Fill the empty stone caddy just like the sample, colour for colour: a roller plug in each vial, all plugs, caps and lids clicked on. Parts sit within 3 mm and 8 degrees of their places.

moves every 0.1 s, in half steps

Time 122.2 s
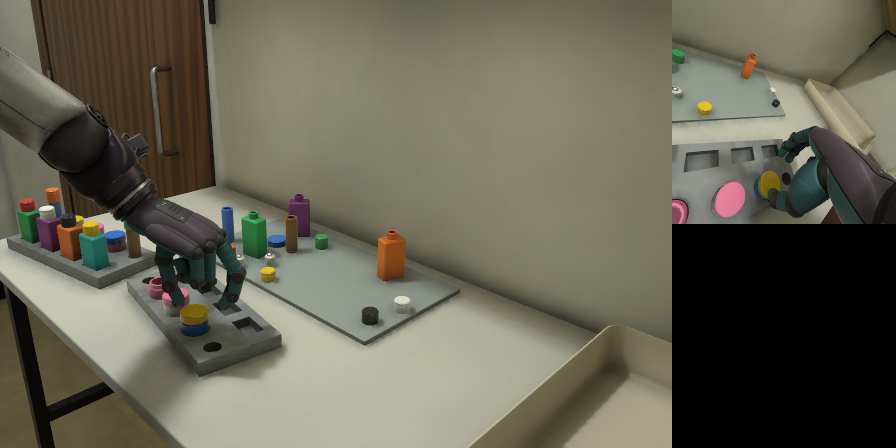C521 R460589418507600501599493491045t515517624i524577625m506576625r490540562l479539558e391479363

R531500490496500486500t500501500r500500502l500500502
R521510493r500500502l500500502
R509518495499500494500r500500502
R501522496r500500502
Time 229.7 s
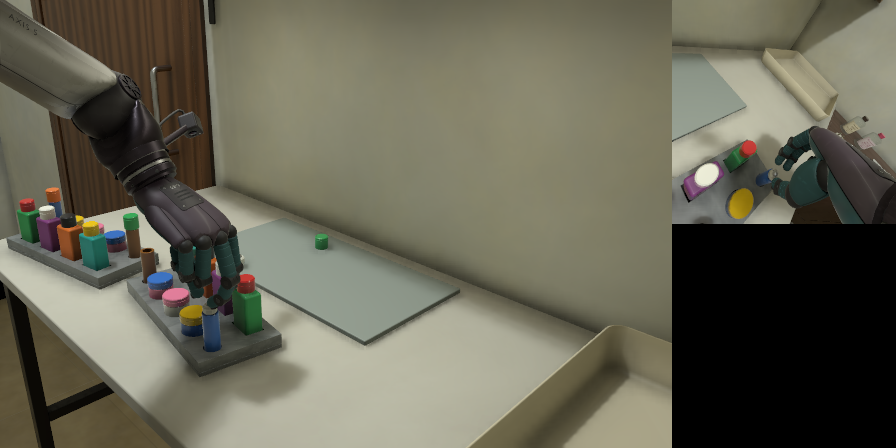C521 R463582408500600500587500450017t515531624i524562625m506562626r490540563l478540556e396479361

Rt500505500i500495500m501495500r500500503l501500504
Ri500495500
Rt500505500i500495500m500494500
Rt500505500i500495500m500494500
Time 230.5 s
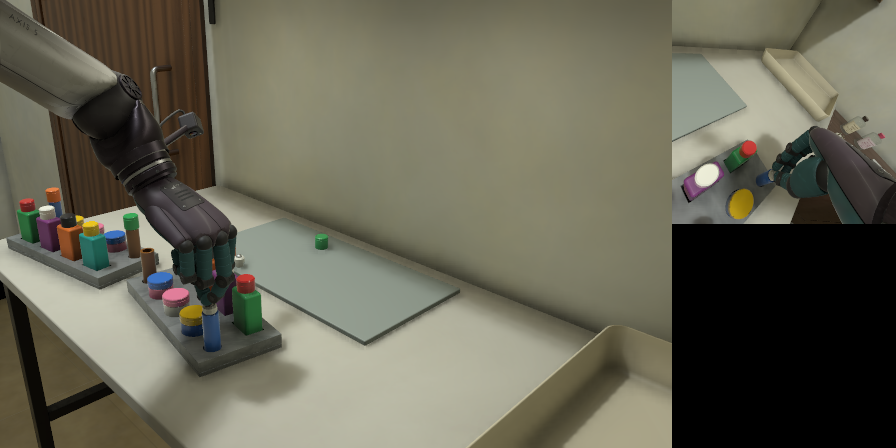C521 R463582408500600500587500450000t515541625i524552626m506552626r490540566l479539560e396479361

R500514498t502518493i498491496m499491495r500500497l500500497
R500518498t503526487i496487494m499487492
R498520498t502518492i497491496m499491495r500500497l501500497
R498524496t502510496i498494498m501495498r500500497l501501498
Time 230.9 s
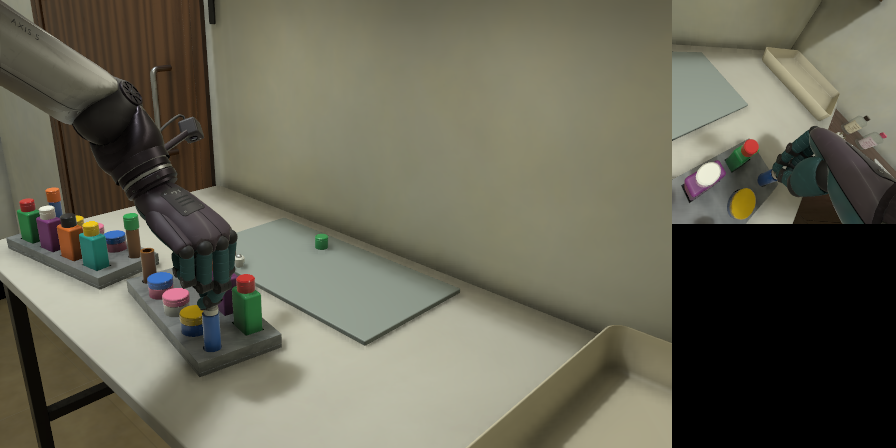C521 R463584409501600501587500450000t514546623i523551625m503548624r490540563l479540556e396479363

R496524497t502504499i499496499m502498500l500501498
Rt501503499i499497499m501498500r500501498
R498516496498500502500
R501504494r499501500l500499501
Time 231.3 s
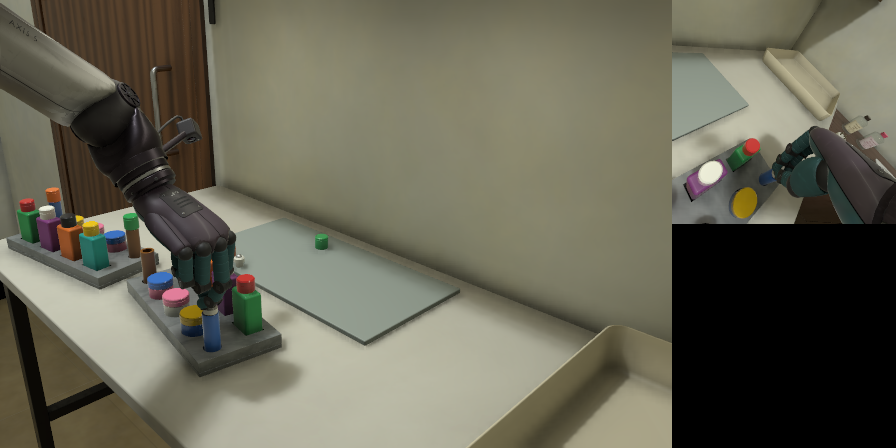C521 R463584409501600501587500450000t515544624i524551626m505547624r490541560l479541555e396479363

R501494494r499500501
R503486494
R501482496r500500501
hold
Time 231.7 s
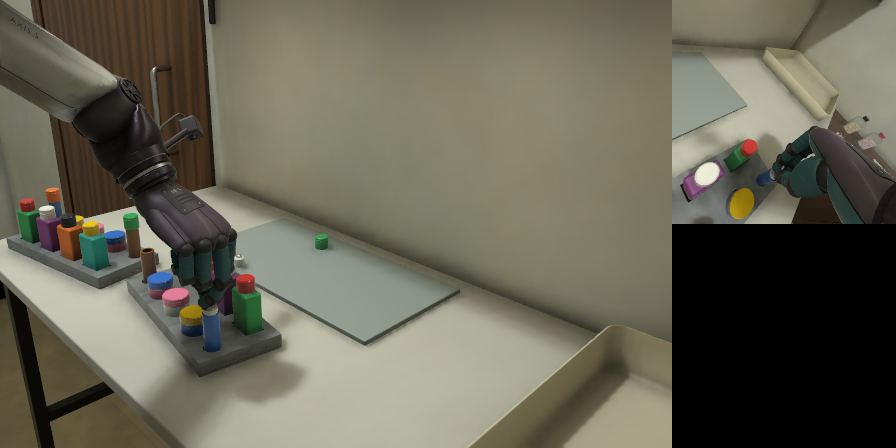C521 R463583408500600500587500450000t516544624i524552626m506548625r490541561l478540556e396479362

Rt500507498i499495498m500498498
Rt500508497m500497498
Rt500509497i499495498r500500499
Rt501510497i498494498m500496498
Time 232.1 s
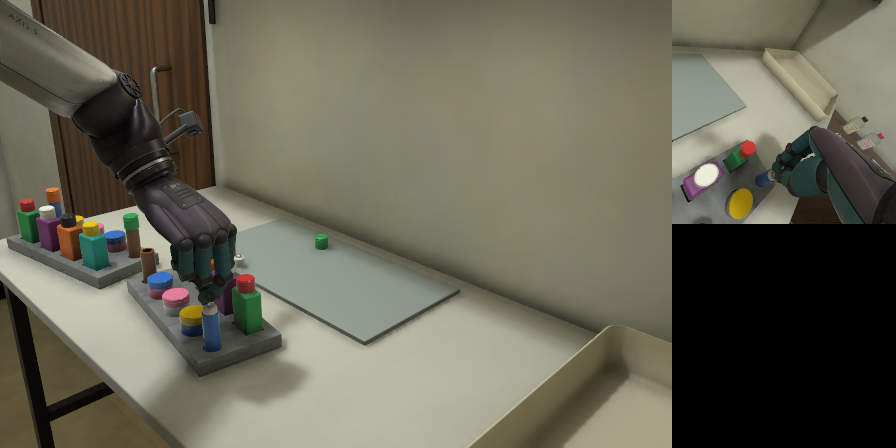C521 R463582408500600500587500450000t516544624i524551625m506549625r490541562l478540556e396479361

Rt501511496l501501499
Ri498493497m500495497
Rt499502499i499497499m500499499r500501497l501501498
Rt500500499i500498499m499501500r500501499l500500499
Rl500499500
Rm499500500r500500501
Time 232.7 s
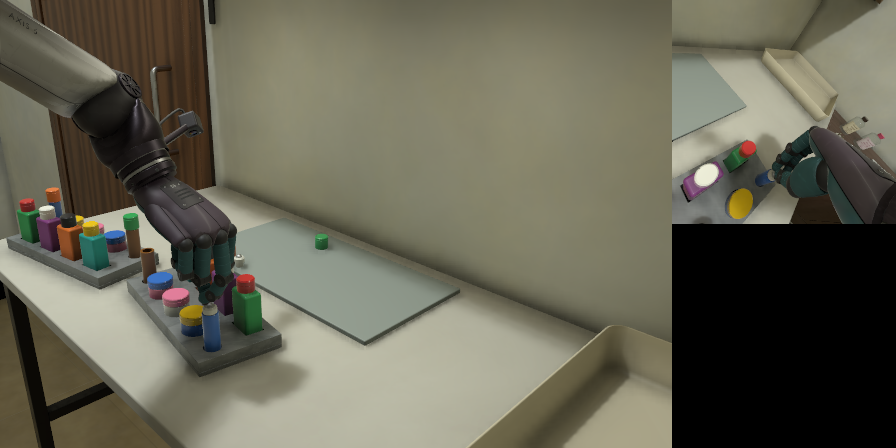C521 R463582408500600500587500450000t516543623i525552625m506550625r490542560l479540554e396479361

R500488504500498500500t500500499i499500500m500502500r500499501l500500501
R501470512500496500500t500491501i501507501m500510501r500499503l500500502
R503458540500490500500t500482501i501516501m501519502r500499505l500499504
R505462576500484500500t500481501i501518500m500518501r500499505l501499504
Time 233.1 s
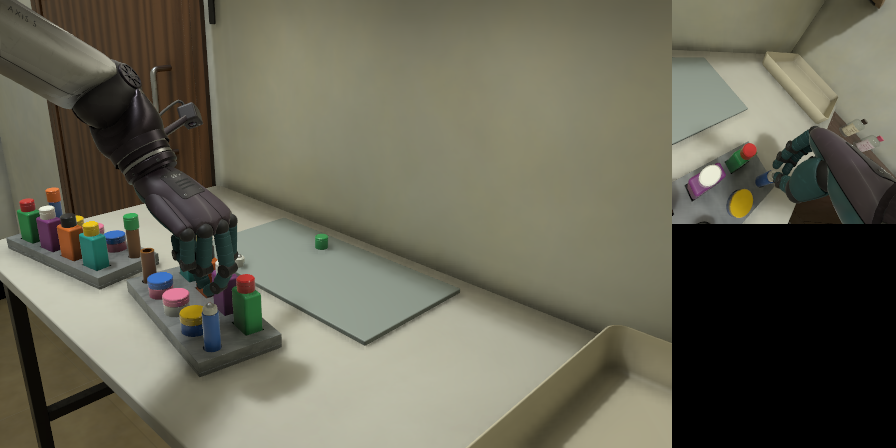C521 R464578410500600500588500452009t516535624i525558626m506560626r490541563l478539557e396479360

R507474610500476500500i499513499r500499503
R506486632500472500500t499495500i498505499m500504499r500500501
R505492638500470500500l500500501
R501496639502470500500
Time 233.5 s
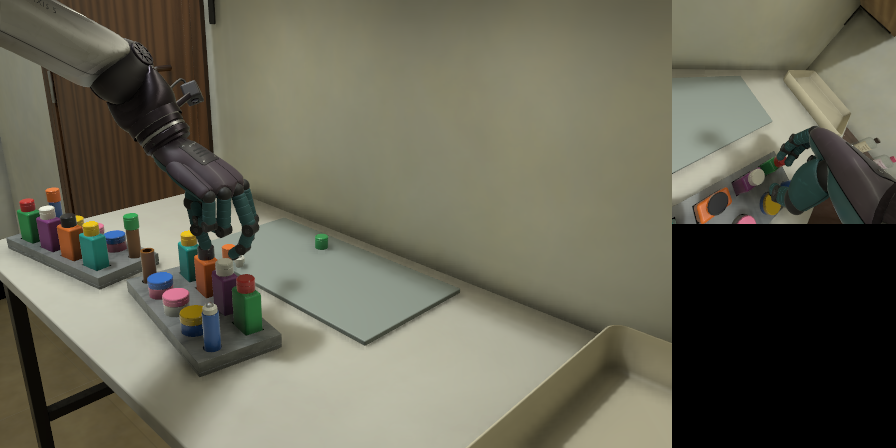C521 R465575430500600499594500465033t515523624i524570625m506570625r490540566l479539559e395481372

R499502639502470500500
R495508638502470500500
R493522636502470500500
R490538630502470500500
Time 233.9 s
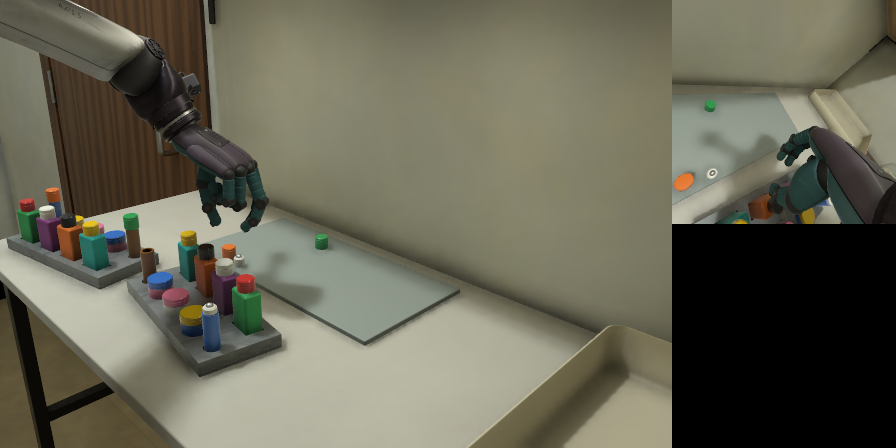C521 R464576453500600499598500481033t515523624i523570625m506570625r490540566l479539560e395486387

R490558614502472500500
R491580588502472500500
R493586557502478500500
R495580529502484500500
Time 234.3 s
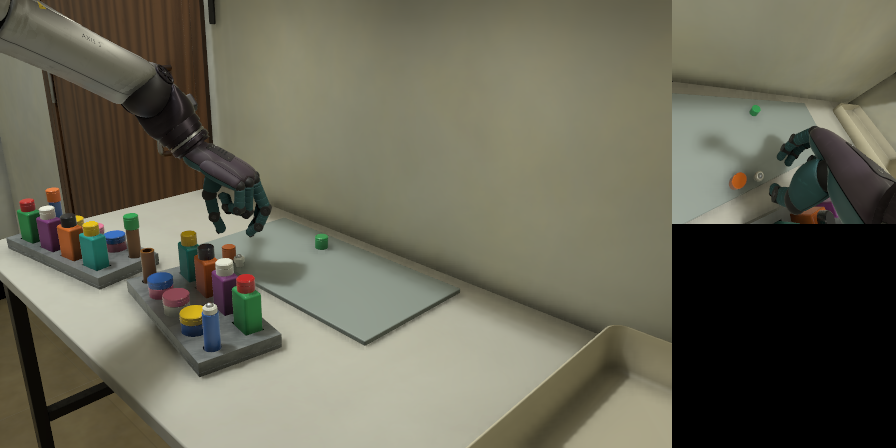C521 R462587469500600500600500496033t515523624i523570625m506570625r490540566l479539560e396493400

R499558510
R500534500
hold
hold
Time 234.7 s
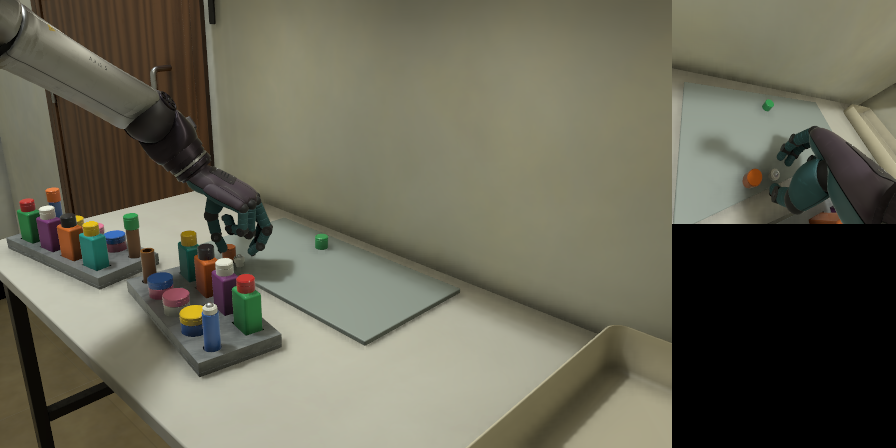C521 R462595471500600500600500500033t515523624i523570625m506570625r490540566l479539560e396496404

hold
hold
R500518496t500505500i500495500m501495500
R500536496500498500500
Rt500505500i500495500m500495500
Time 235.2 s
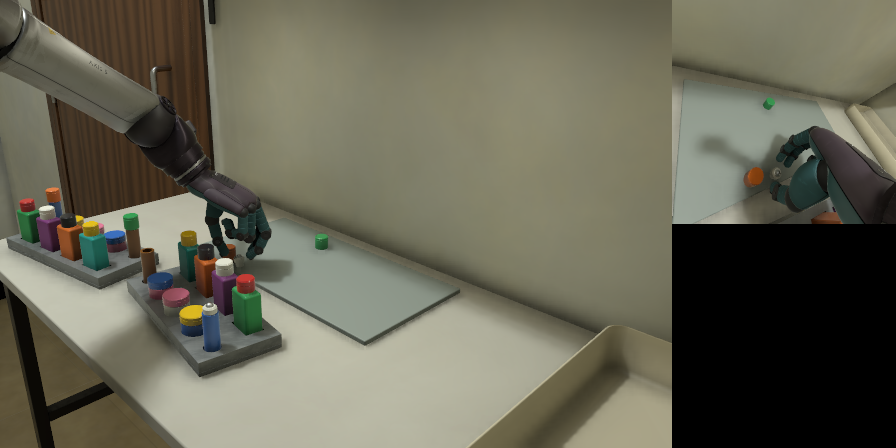C521 R462598471500600500600500500025t515527624i523567625m507567625r490540566l479539560e396497405

R500516496t500504500i500495500m500495500
R500500498t500504500i500495500m500495500
Rt500504500i500495500m500495500
R500496498t500504500i500495500m500495500
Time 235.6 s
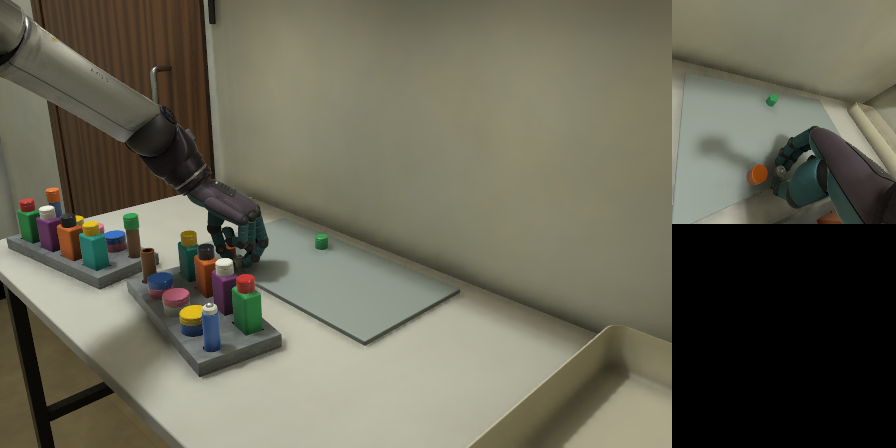C521 R462600471500600500600500501015t515531624i523561625m507561625r490540566l479539560e396497406

Rt500504500i500495500m500495500
Rt500499500i500494500m500494500
Rt500504499i500498499m500498499
Rt501511496i499497498m499497497r500500498l500501498
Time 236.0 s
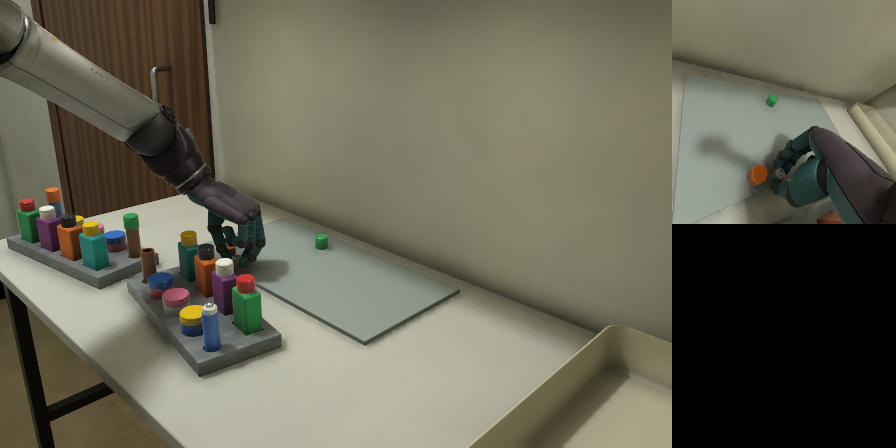C521 R462599471500600500600500501012t515530625i524557626m507557626r490540566l479539560e396497406

Rt502516495i499497498m499497497r500500497l501500497
Rt501514496m500495497r500500497l501501497
Rt501512497i499493498r500500497l501501497
R500486498r500500497
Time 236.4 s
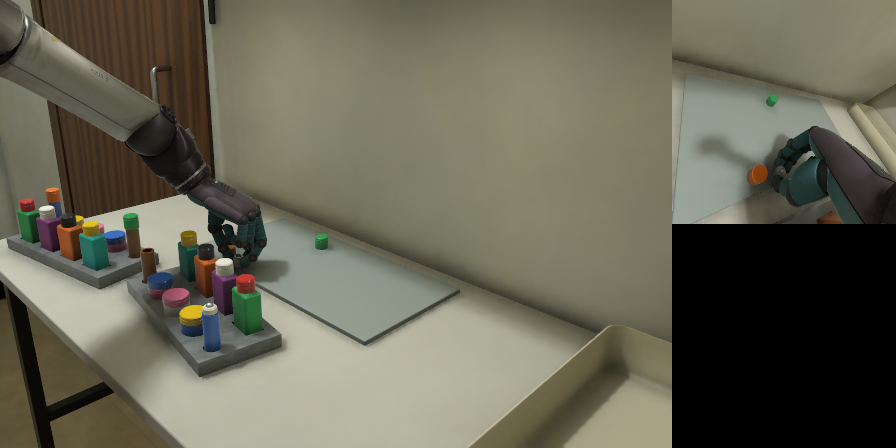C521 R462600471500600500600500501009t516534624i524559626m507558625r490540562l479540556e396497406

R500464498502500498500r500500497l500500498
R496434497501498492500r500500497l500500498
R489406491502496486500
R474388485502496480500r500501497l500501498
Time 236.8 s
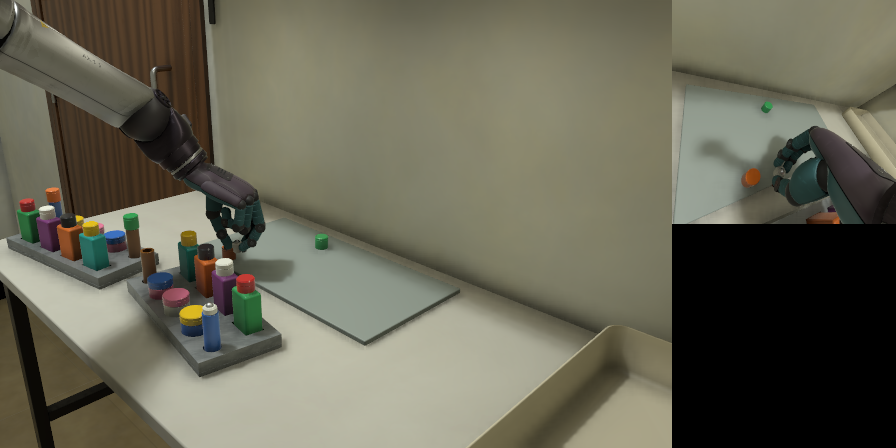C521 R462591471504600501600496501009t515534624i524558626m507558625r490540559l479540553e394494402

R457384475503494477500
R435400462503494475500
R415426448503494475500r499501499l500501499
R400456438501494476500
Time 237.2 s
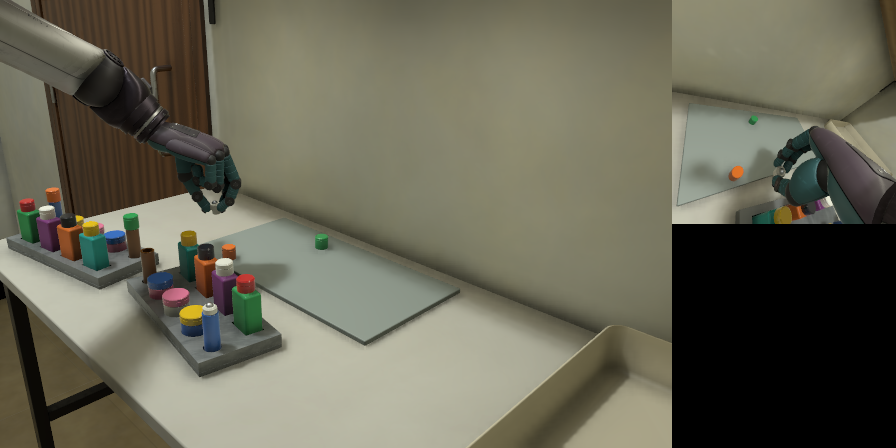C521 R453575466517599503598483504009t515534624i524558626m507558625r490541557l478541552e386487388

R391484433501494478500
R395514432501496478500r500502499
R406540439501496478500
R430556454502496482500
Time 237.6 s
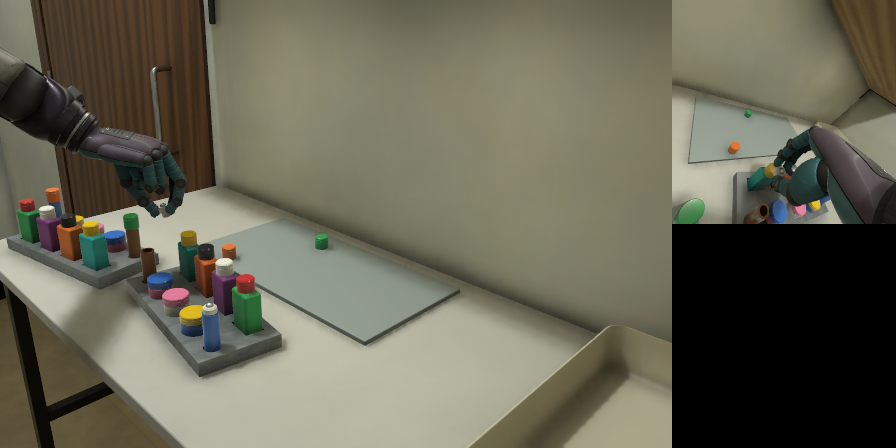C521 R436574456529596505595471507009t515534624i524558626m507558625r490543556l478542551e381484377

R458560471500496486500
R482548484501498492500
R495530493
hold
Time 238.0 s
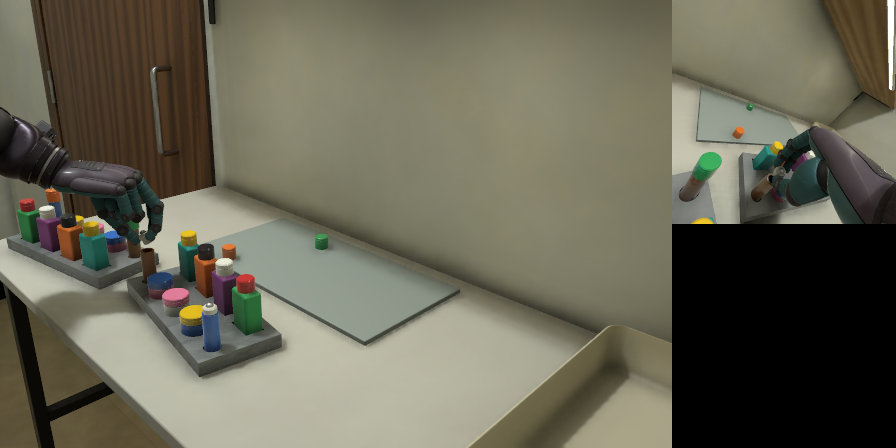C521 R431583452535593506593464508009t515534624i524558626m507558625r490543556l478542551e376486379

hold
hold
hold
R500504498
R500510498
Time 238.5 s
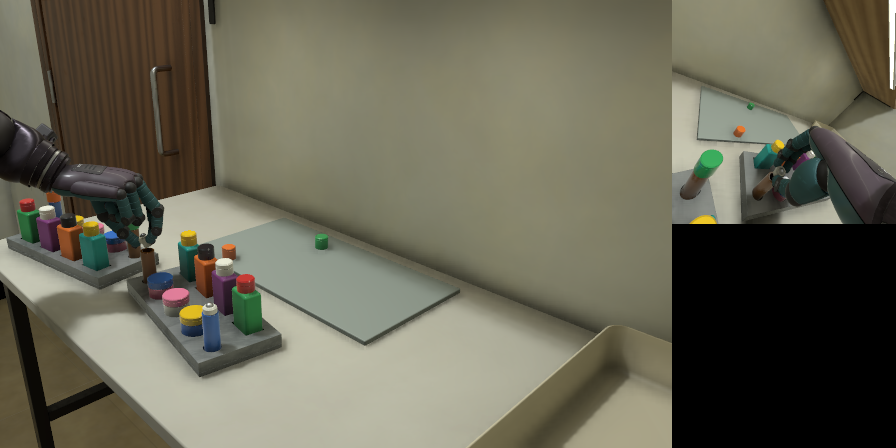C521 R431584452535593506593464508009t515534624i524558626m507558625r490543556l478542551e376486380

R496510499
R494506499500500502500
R494502499499500504500
R498502498499500510500
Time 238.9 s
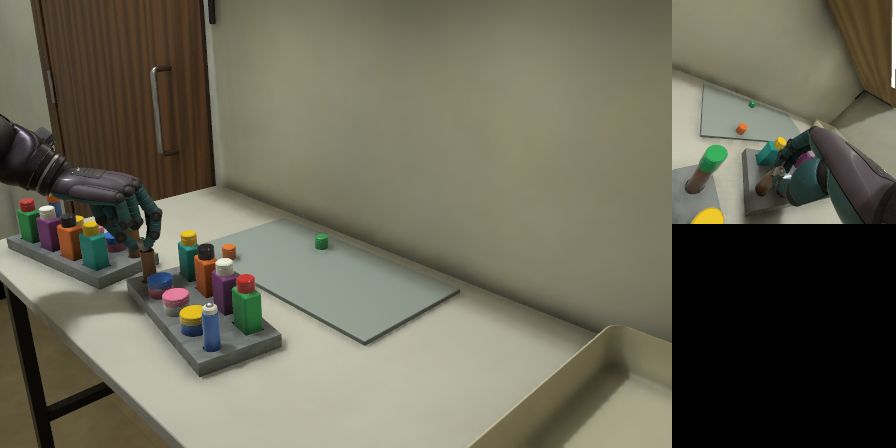C521 R430585452534594505593466508009t515534624i524558626m507558625r490543556l478542551e375486380

R506502497498500520500
R510502499498500532500
R514500498497500539500
R514500498497500541500
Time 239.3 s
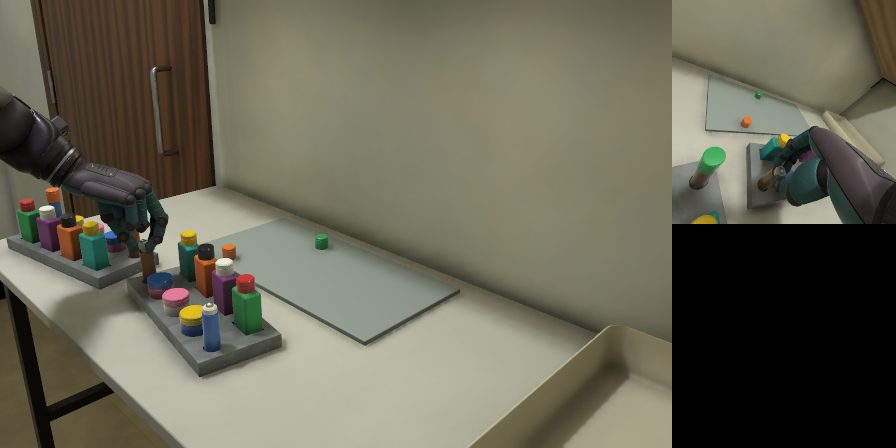C521 R431586452518598504598482509009t515534624i524558626m507558625r490543556l478542551e380484378

R512500499496500537500
R510500499498500531500
R508498499498500520500
hold
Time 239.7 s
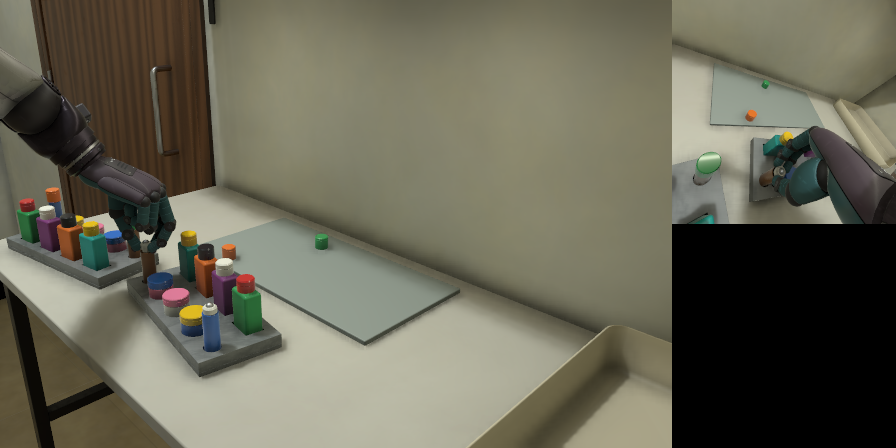C521 R432586452502600502600498509009t515534624i524558626m507558625r490543556l478542551e386483377

hold
R500500498
Ri498493497m499495499
hold
